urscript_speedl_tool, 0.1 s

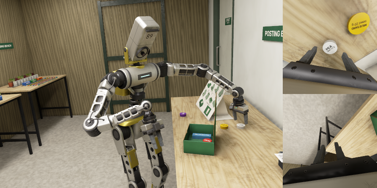R 43 549 1047, 23 93 -29, 79 0 61, 30. L 631 622 1457, 16 99 7, -40 0 92, 82. Base. Camera 1476, -2 25 97, 100 8 0

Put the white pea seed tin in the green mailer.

speedl(in_tool([0.000, 0.000, 0.000, 0.00, 0.00, 0.00]), a=5) # right
rq_move(185) # right
speedl(in_tool([0.008, -0.001, 0.107, 0.00, 0.00, 0.00]), a=5) # left
rq_move(65) # left
set_base([0.000, 0.000, 0.00])
